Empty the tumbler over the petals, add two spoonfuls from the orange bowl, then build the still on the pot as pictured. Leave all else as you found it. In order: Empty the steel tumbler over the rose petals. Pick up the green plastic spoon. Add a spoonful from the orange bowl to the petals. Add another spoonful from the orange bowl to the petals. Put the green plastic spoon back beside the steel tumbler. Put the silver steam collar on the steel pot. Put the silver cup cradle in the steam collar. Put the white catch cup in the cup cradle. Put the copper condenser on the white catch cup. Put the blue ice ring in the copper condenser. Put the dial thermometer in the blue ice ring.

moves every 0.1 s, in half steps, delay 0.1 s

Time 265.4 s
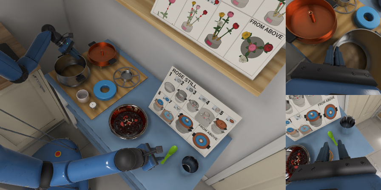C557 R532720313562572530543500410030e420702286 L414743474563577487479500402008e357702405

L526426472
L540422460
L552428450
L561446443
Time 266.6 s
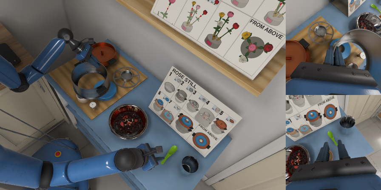C557 R532720313562572530543500410030e420702286 L453720436563577488480501402008e362704393

L577496427
L577494427
L577494427
L577494427
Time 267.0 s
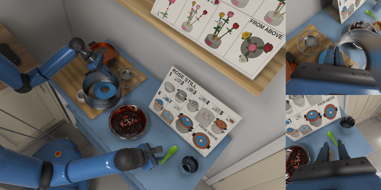C557 R532720313562572530543500410030e420702287 L470719420563577488480501402008e367703391

L577496425
L579496427
L577498427
L575504427
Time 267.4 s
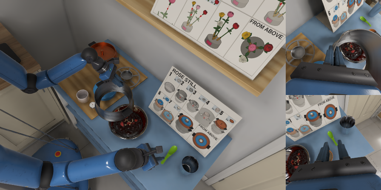C557 R532720313562572530543500410030e420702286 L488718403563577488480501402008e377701390

L571512433
L554518448
L532518468
L514514488
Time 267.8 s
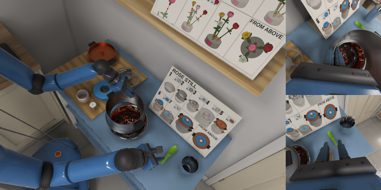C557 R532720313562572530543500410030e420702286 L501722390563577487480501402008e387697387

L502510500
L498504502
hold
hold
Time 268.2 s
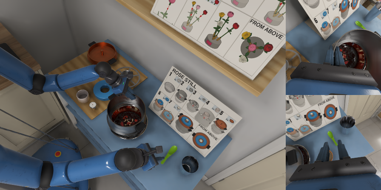C557 R532719313562572530543500410030e420702286 L502724389563577487479500402008e388697386

hold
hold
L498498500496500500500
hold
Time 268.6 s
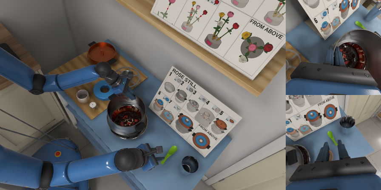C557 R532720313562572530543500410030e420702286 L502724389563577487479500402008e388697386

hold
hold
L500498498
hold
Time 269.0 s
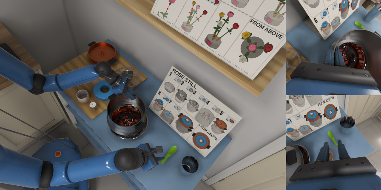C557 R532720313562572530543500410030e420702286 L502724389563577486479499402008e388697387

L500500500
L502506500496498500500
L504516500494498500500
L506528498494500498500
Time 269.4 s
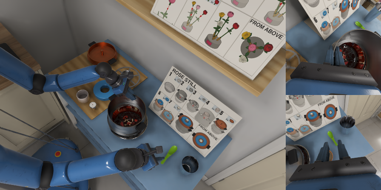C557 R532720313562572530543500410030e420702286 L503725389563576486480499402008e388697387

L506530498494500498500
L502524500
L498514500
L496508500
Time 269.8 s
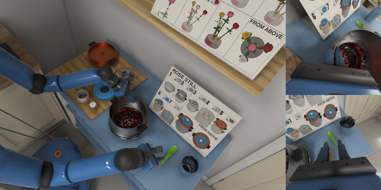C557 R532720313562572530543500410030e420702286 L504732389564575484480496402008e388697387

L498504500
hold
L500504498500500498527
hold
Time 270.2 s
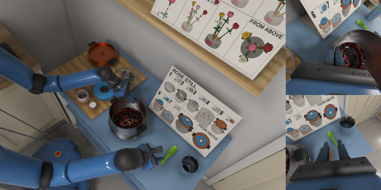C557 R532719313562572530543500410030e420702286 L504732389563576484480496402008e388697387

hold
hold
hold
hold
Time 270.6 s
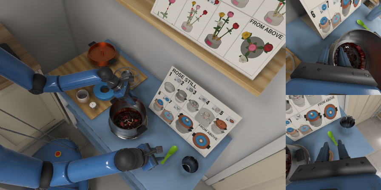C557 R532720313562572530543500410030e420702286 L504733389564576484480496402031e388697387

L498498500500500500500
hold
hold
hold
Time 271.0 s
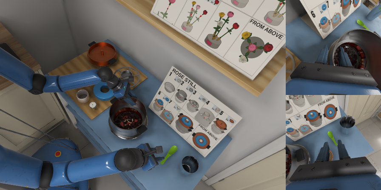C557 R532719313562572530543500410030e420702286 L504733389564575484480496402035e388697387

hold
hold
hold
hold
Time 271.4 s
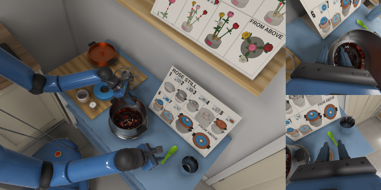C557 R532720313562572530543500410030e420702286 L504733389564575484480496402035e388697387

hold
hold
L500498500
L500488500
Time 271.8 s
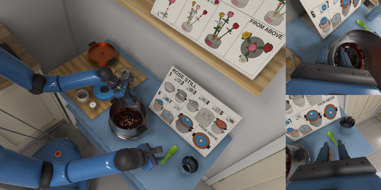C557 R532720313562572530543500410030e420702286 L504733389564575484480496402035e388697387

L500472500
L500452502
L498440506500498500500
L494446526500494502500
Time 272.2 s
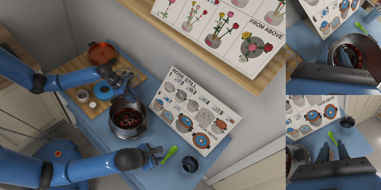C557 R532720313562572530543500410030e420702286 L504727389564575484480496402035e388697387

L486464550500492506540
L479488576502488510540
L473508596502484512540
L471524600502482514540
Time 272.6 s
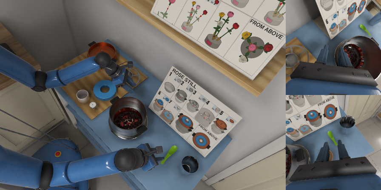C557 R532720313562572530543500410030e420702286 L500719402561579490489496401035e390696390

L471532600502480514540
L473536600502480512540
L471538598502482512533
L471540596502482512500
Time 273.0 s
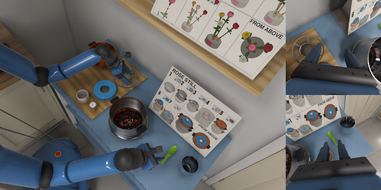C557 R532719313562572530543500410030e420702286 L494727425554584499503496400082e390695396

L471544594502480512500
L473550592502482512500
L475554582502484512500
L485554562502486510500
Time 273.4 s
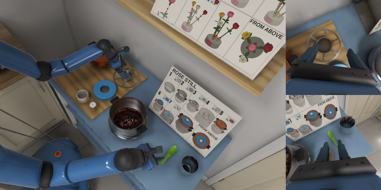C557 R532719313562572530543500410030e420702286 L488738446545589506517498402094e391693403

L496550538502490506500
L502536518
L504522504
L502510500
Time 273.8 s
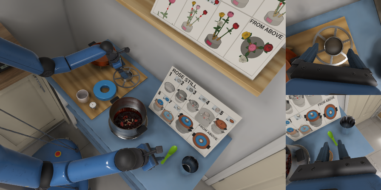C557 R532720313562572530543500410030e420702286 L487747453541591509523500403094e394690407

hold
hold
L500500498
hold
